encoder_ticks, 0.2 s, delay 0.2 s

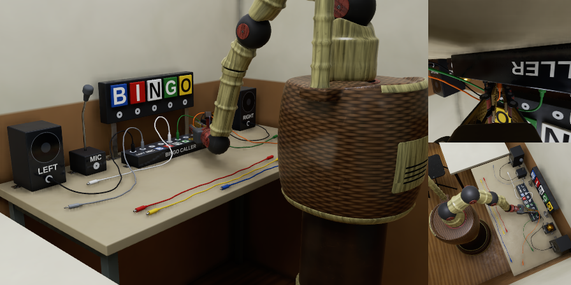R joints -8 57 78 30 -151 75 -8, 754 -36 861, 94 -35 -2, 35 94 -2, 10. Torso joints 394. Base. Camera -696 1089 1308, 73 -62 -27, -65 -76 0
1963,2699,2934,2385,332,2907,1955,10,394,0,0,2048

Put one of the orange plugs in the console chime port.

1936,2733,2905,2373,414,2891,1935,0,393,0,0,2048
